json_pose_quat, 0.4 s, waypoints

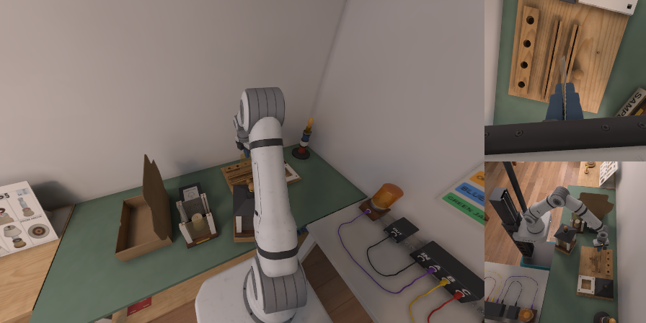R 634 -181 216, 5 -16 -99, -95 -30 0, 2. Base. Camera 1 117 799, 68 -29 -67, -39 -92 0
{"arm": {"position": [0.634, -0.181, 0.216], "rotation": [0.047, 0.803, -0.590, 0.068], "gripper": 0.002}, "base": [0.000, 0.000, 0.000]}

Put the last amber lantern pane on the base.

{"arm": {"position": [0.567, -0.078, 0.272], "rotation": [0.027, 0.917, -0.394, 0.064], "gripper": 0.000}}
